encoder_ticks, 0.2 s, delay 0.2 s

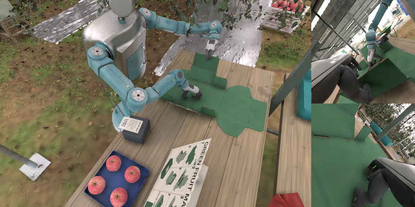R joints 82 23 -89 99 36 -69 64, 556 -32 -1, 2 -5 -100, 94 33 0, 30, tips 16 16 107, 16 78 107, 6 44 74. L joints 64 41 -34 80 107 -79 -59, 567 191 138, 6 -38 -92, -13 91 -38, 31, tips 16 -15 107, 16 -78 108, 6 -44 74. Torso joints 210. Base. Camera 698 -720 810, -32 54 -78, 89 44 -6
2979,2312,1030,3170,2453,1262,2775,30,16,16,107,16,78,107,6,44,74,2778,2516,1662,2962,3267,1154,1379,31,16,-15,107,16,-78,108,6,-44,74,210,0,0,2048

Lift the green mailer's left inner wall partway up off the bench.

2966,2305,1021,3155,2439,1271,2783,35,22,13,107,15,83,109,6,43,74,2818,2485,1627,2995,3225,1169,1457,30,16,-16,107,16,-78,108,6,-44,74,209,0,0,2048
